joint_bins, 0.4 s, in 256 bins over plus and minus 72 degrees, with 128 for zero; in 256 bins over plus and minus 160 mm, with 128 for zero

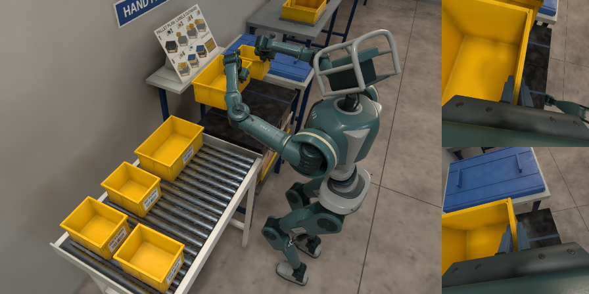R joints 93 37 -83 62 -134 107 95, 609 -429 1040, 10 -65 -75, -98 -18 2, 9. L joints 93 1 -73 53 -82 73 -30, 584 -114 1067, 12 -57 -81, -98 -18 -1, 9. Torso joints 365. Base. Camera -149 998 1923, 43 -56 -71, -79 -61 1

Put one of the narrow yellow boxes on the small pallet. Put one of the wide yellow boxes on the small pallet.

128 128 128 127 128 128 128 1 124 128 125 130 126 125 128 0 128 128 128 128
